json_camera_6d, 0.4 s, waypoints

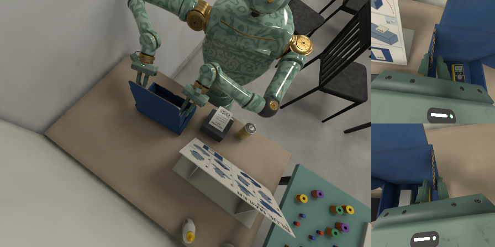R -217 -176 803, -31 87 38, -93 -36 6, 21. L -6 -52 769, -52 75 41, -77 -62 17, 20. Base. Camera 897, 7 -35 -93
{"right": {"position": [-0.217, -0.176, 0.803], "rotation": [-0.192, 0.339, -0.921, -0.932, -0.357, 0.063], "gripper": 0.021}, "left": {"position": [-0.006, -0.052, 0.769], "rotation": [-0.383, 0.231, -0.895, -0.766, -0.621, 0.168], "gripper": 0.020}, "base": [0.000, 0.000, 0.000]}

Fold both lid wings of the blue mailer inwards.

{"right": {"position": [-0.196, -0.163, 0.800], "rotation": [-0.187, 0.342, -0.921, -0.934, -0.353, 0.059], "gripper": 0.030}, "left": {"position": [-0.030, -0.067, 0.773], "rotation": [-0.383, 0.224, -0.896, -0.758, -0.630, 0.166], "gripper": 0.030}, "base": [0.000, 0.000, 0.000]}
